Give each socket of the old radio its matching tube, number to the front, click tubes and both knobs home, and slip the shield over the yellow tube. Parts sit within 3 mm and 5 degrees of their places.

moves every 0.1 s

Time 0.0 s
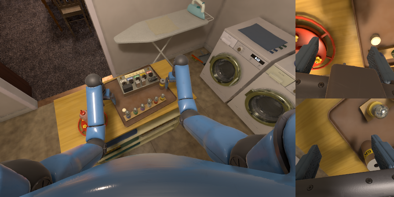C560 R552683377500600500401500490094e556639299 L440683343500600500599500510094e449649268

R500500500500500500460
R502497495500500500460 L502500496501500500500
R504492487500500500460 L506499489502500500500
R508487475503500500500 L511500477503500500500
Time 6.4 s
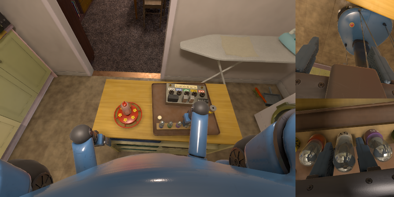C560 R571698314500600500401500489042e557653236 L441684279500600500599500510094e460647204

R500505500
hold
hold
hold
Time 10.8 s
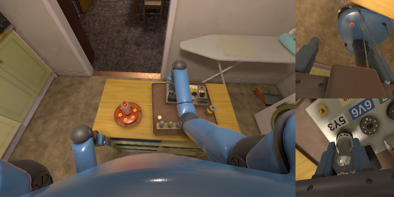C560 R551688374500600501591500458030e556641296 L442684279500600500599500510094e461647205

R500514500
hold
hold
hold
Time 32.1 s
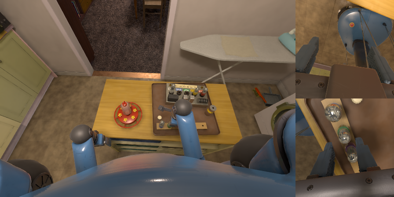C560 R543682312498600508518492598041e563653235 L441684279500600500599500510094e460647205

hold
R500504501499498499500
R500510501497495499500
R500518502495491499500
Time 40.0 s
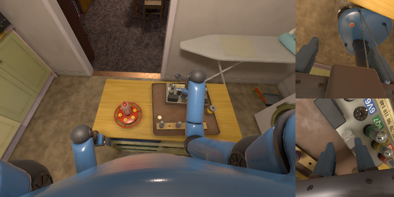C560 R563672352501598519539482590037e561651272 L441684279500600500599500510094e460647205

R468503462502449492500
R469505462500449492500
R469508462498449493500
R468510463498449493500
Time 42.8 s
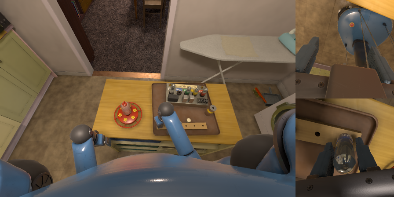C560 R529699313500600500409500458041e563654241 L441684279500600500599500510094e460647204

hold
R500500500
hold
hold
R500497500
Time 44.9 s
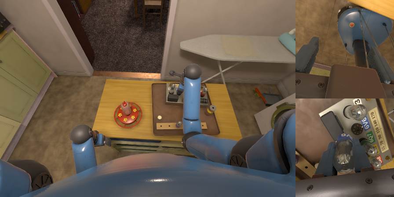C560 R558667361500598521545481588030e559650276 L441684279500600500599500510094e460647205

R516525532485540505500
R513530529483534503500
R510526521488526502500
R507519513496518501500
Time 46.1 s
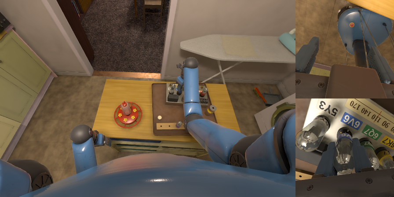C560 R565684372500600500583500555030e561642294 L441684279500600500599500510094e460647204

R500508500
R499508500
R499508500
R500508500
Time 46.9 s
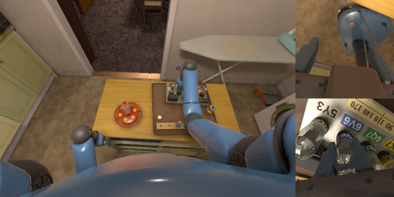C560 R565688374500600500583500555030e561642296 L442684280500600500599500510094e461647206

hold
hold
R500510500
R500506500
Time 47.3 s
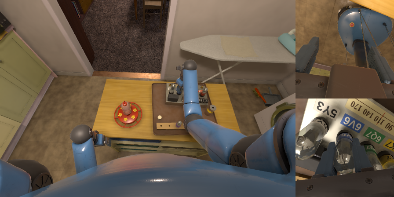C560 R565688374500600500583500555030e561642295 L442684279500600500599500510094e461647205

R500502500
R500499500
R500498500
hold
hold
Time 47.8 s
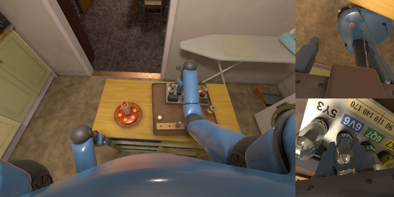C560 R564688373500600500583500555030e561642294 L441684279500600500599500510094e460647204

R500498500500500500511
hold
hold
hold
hold
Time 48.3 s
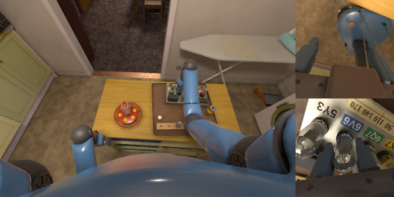C560 R565687373500600500583500555041e561642294 L441684279500600500599500510094e460647204

hold
R500496499
R500489500
R500478500501500500500
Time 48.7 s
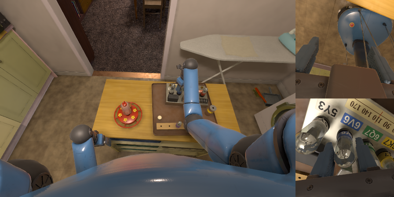C560 R565683373500600500583500555041e561642294 L441684279500600500599500510094e460647204

R499466499504500500500
R496465495507500500500
R490475487509499500500
R482487477509499500500
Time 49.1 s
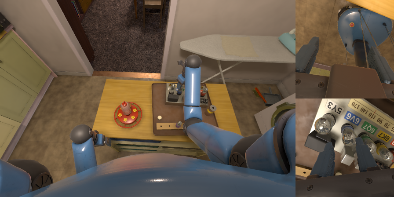C560 R561671369500599512583493555041e560644290 L441684279500600500599500510094e460647204

R473496467508499500500
R467503459505499501500
R464509456501499502500
R462518456497499502500
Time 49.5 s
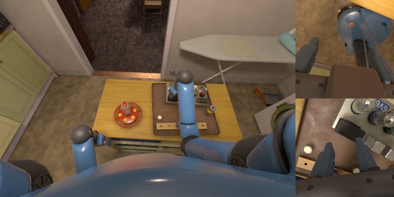C560 R547673351498598518582491556041e557651272 L441684279500600500599500510094e460647205

R462529456492499501500
R464536457488499499500
R467538461487499498500
R473532468491499499500
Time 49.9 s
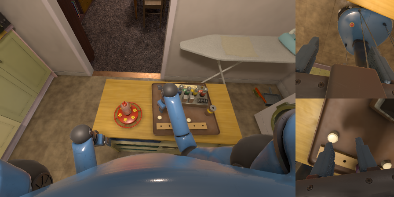C560 R531688333500600502581499558041e556653260 L441684279500600500599500510094e460647204

R482522478496500500500
R491511488498500500500
R497504495
hold
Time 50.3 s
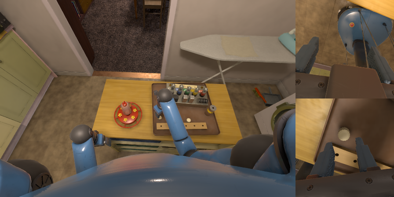C560 R528692328500600500581500558041e556654256 L441684279500600500599500510094e460647205

hold
hold
R499503501
R499508500
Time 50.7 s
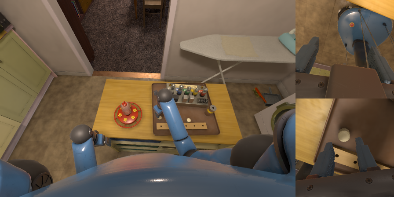C560 R527693328500600500581500558041e556654256 L441684279500600500599500510094e460647204

R500516500
R500522500
R499524500
R499524500
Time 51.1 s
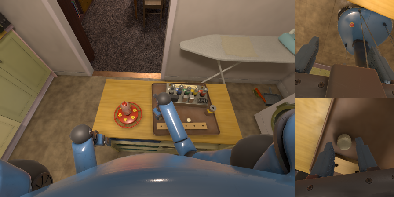C560 R527703328500600500581500558041e557654255 L441684279500600500599500510094e460647204

R500518500
R500510500
R500504500
hold
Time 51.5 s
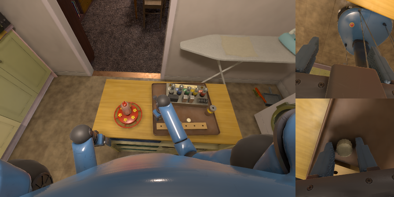C560 R527707328500600500581500558041e557654255 L441684279500600500599500510094e460647204

hold
hold
hold
R500500500500500500460
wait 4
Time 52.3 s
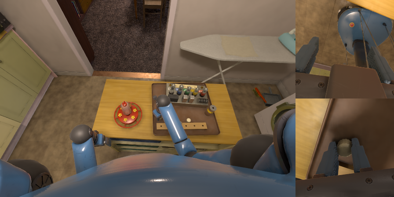C560 R527707328500600500581500558027e557654255 L441684279500600500599500510094e460647204

hold
hold
hold
R500496503
R499490509
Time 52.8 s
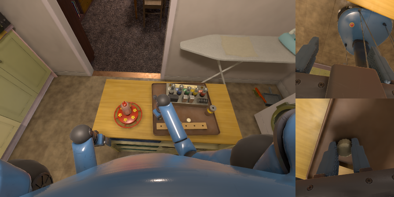C560 R527706329500600500581500558027e557654255 L441684279500600500599500510094e460647205

R498479521
R498467533
R500458543501500500500
R504452548503500501500
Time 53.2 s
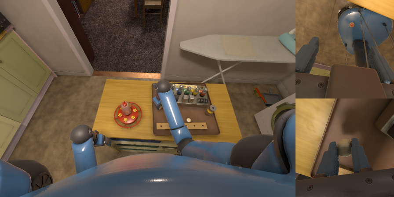C560 R527691345500600501581500558027e552652268 L441684279500600500599500510094e460647204

R508451550505500501500
R512454550506500501500
R516463549505500501500
R520476548502500500500
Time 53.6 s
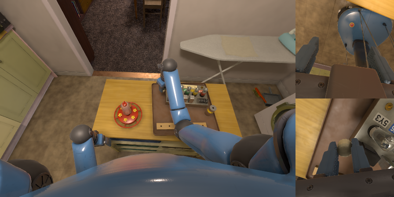C560 R533672368498600508581497558027e550645288 L441684279500600500599500510094e460647205

R524493546497500499500
R527510544494500498500
R528524538494500498500
R526532531
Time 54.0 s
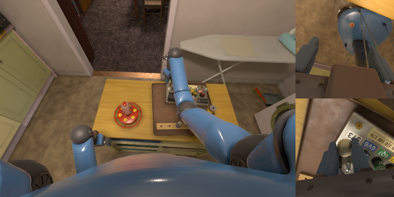C560 R545678386500600499581500558027e552633306 L441684279500600500599500510094e460647204

R521531522
R513524513
R506514505
R502506501
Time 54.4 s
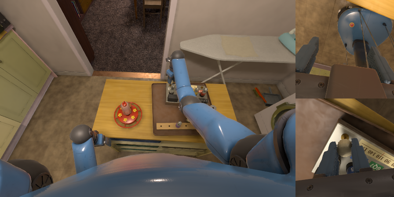C560 R550687391500600500581500558027e555629311 L441684279500600500599500510094e460647204

hold
hold
hold
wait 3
R500500499
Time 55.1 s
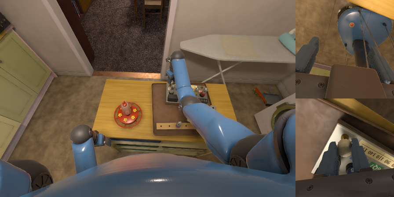C560 R550687391500600500581500558027e555629311 L441684279500600500599500510094e460647204

hold
hold
R500499500
R500500500500501500500
R500505500500505501500
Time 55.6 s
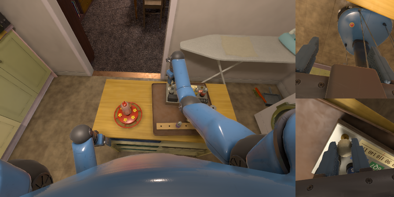C560 R550688391500600500582500557027e555629311 L441684279500600500599500510094e460647204

R500510500500508501500
R500511500500506500500
R500509500
R500508500
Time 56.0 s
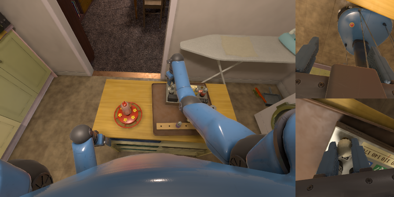C560 R550692391500600500586500551027e555629311 L441684279500600500599500510094e460647204

R500509500
R500511499
R500512499
R500513499
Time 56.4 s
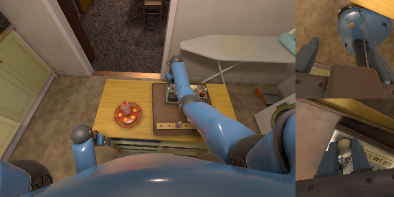C560 R550695392500600500586500551027e555628313 L442684279500600500599500510094e461647205

R500518499
hold
R500519498
hold
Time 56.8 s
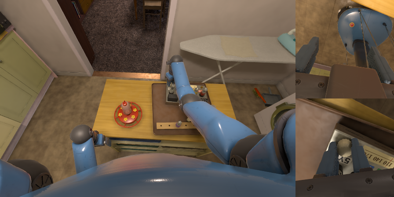C560 R550695393500600501586500551027e555627315 L442684280500600500599500510094e461647206

hold
R500513498
R500507498
R500502498
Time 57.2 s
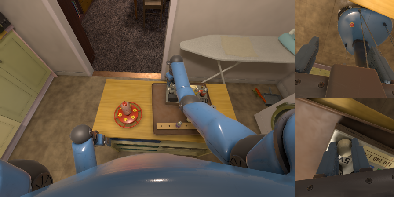C560 R550695392500600500586500551027e555628312 L441684279500600500599500510094e460647205

R500499498
R500498499
hold
hold
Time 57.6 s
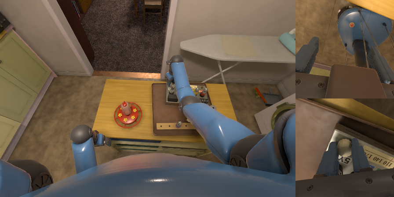C560 R550695391500600500586500551027e555629311 L441684279500600500599500510094e460647204

hold
R500499500500500500500
hold
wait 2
R500499499500500500511
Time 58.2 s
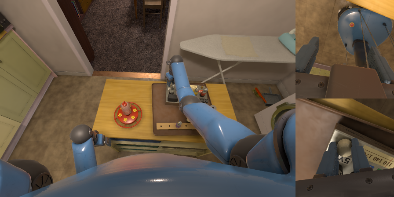C560 R550695391500600500586500551027e555628312 L441684279500600500599500510094e460647204

hold
hold
hold
hold
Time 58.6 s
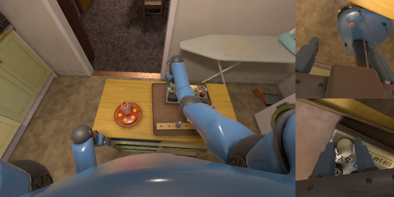C560 R550695391500600501586500551038e555629311 L441684279500600500599500510094e460647204

R500500500
hold
R500494500
R500484499
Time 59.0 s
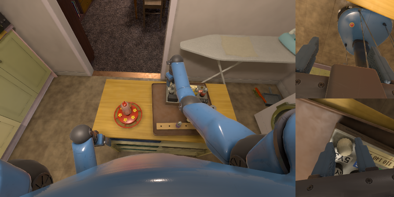C560 R550694391500600500586500551038e555629311 L441684279500600500599500510094e460647204

R500469498
R500455498
R502453494499501500500
R505458488500503500500
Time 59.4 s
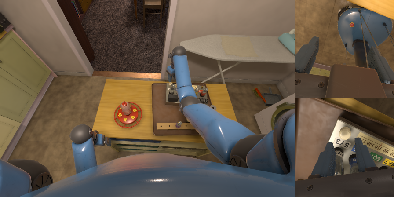C560 R550676390500600501586500551038e555629311 L441684279500600500599500510094e460647205

R510472476503505500500
R515486463507508501503
R520495451510511501500
R522499443511512501500
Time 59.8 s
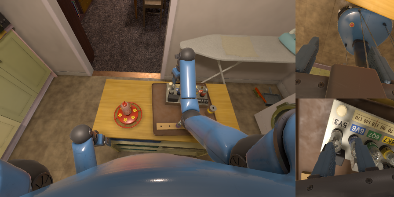C560 R556668375499599511592496540038e558641294 L441684279500600500599500510094e460647204

R523506440508513501500
R523514441503513501500
R523525442497513501500
R524535442492514501500
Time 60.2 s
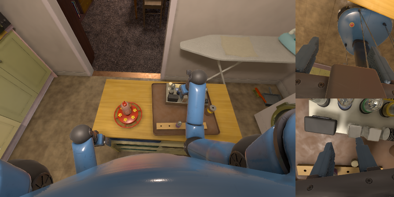C560 R566674349501599517598496521041e561652268 L441684279500600500599500510094e460647205

R523539445489513501500
R521538449487512502500
R516530459490509502500
R510519473496506500500
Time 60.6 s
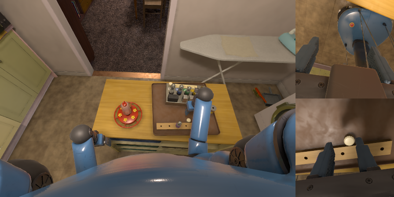C560 R575690327499600501600501504041e560654251 L441684279500600500599500510094e460647205

R505510486
R502503495
hold
hold
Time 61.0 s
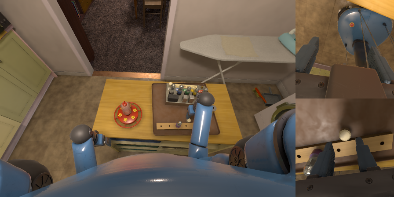C560 R577692323500600501600500501041e559654248 L442684279500600500599500510094e461647205

hold
hold
hold
R499500501
hold
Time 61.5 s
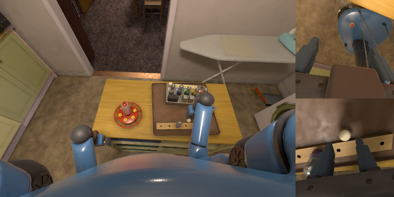C560 R577692323500600500600500502041e559654248 L441684279500600500599500510094e460647205

hold
hold
R501503500
R501508500
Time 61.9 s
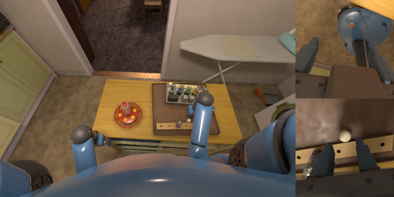C560 R577693324500600500600500502041e559654248 L441684279500600500599500510094e460647204

R500516499
R500522500500501500500
R500525500
R500524499
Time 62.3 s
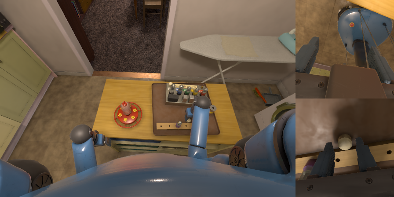C560 R577703323500600500600500501041e559654246 L441684279500600500599500510094e460647204

R500517499
R500510500
R500505500
R500501500
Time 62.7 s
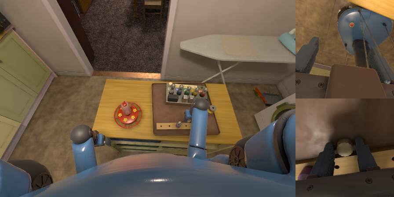C560 R577707323500600500600500501041e558654246 L441684279500600500599500510094e460647204

hold
hold
R500499500500500500460
hold
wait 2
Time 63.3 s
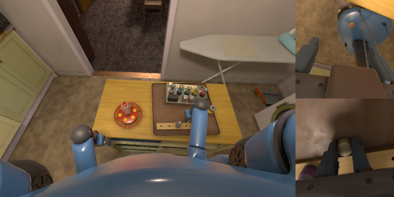C560 R577707323500600500600500501027e558654245 L441684279500600500599500510094e460647204

hold
hold
R501499501
R502493503
R503485506
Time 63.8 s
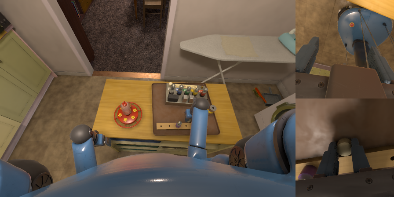C560 R577706324500600500600500501027e559654246 L441684279500600500599500510094e460647204

R508473516
R514462526
R519453536503500499500
R522450542507500498500
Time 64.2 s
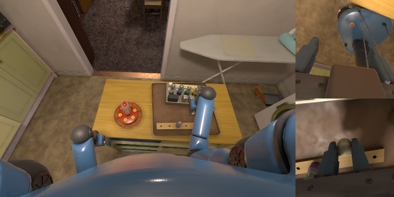C560 R583690335501600503600499501027e562653259 L441684279500600500599500510094e460647205

R525453546509500497500
R526459547508500497500
R526469548
R526479549500500500500
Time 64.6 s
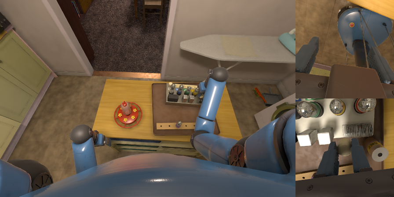C560 R594672356504599513600496501027e570648280 L441684279500600500599500510094e460647205

R525491549496500501500
R525502547493500502500
R522511541493500502500
R519518535494500502500
